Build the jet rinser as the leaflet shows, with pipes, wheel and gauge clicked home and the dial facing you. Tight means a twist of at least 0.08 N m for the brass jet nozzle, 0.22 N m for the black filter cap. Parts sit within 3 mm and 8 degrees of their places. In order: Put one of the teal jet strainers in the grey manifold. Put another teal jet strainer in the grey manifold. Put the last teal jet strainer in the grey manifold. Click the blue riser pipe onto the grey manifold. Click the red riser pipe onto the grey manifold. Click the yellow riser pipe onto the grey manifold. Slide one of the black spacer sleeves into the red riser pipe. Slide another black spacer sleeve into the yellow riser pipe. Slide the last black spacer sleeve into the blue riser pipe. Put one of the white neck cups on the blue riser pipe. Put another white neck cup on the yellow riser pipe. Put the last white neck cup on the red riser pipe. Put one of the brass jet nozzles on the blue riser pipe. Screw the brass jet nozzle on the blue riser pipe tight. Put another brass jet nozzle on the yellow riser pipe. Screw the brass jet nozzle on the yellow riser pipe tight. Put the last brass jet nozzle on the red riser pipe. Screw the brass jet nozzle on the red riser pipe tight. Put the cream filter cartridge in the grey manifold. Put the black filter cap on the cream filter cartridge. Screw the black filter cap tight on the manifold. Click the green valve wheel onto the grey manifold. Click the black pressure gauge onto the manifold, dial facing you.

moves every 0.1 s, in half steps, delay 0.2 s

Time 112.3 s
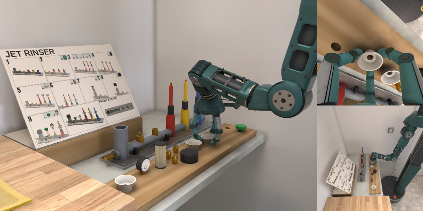C514 R549589495500600500444500417037t500474652i523514652m477513653e589540439

Ri490494497
R500496500t500506498
R500488500m507496497
R500476500
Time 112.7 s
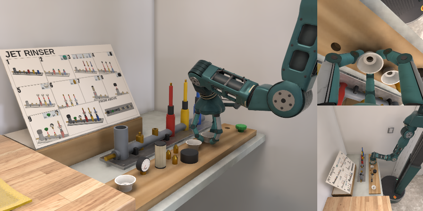C514 R549589495500600500444500417027t500477651i519511650m482511650e589540439

R500462500
R500464500
R500480500
hold
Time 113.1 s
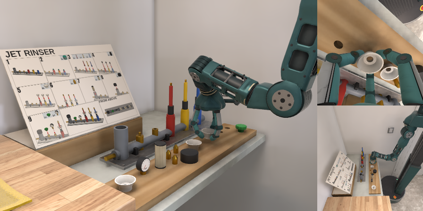C514 R548583495500600500444500417027t500478651i519511651m482511650e588540439

hold
R500478506
R500454513
R500432531
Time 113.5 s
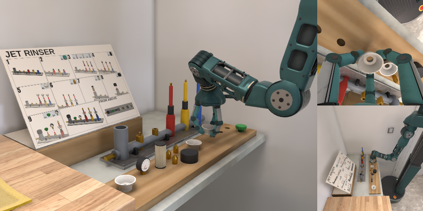C514 R549582495500600500444500417027t500478651i519511651m482511650e587540440

R499424548497500500500
R497422562
R497426571
R497432578499500498500
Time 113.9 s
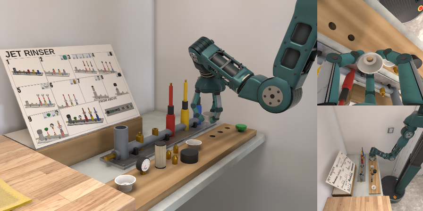C514 R548568502500600499444499417027t500478651i519511651m482511650e581537448

R497434581499500498500
R498438582499500498500
R498442585499500498500i492495497m506496498
R498446588499500498500
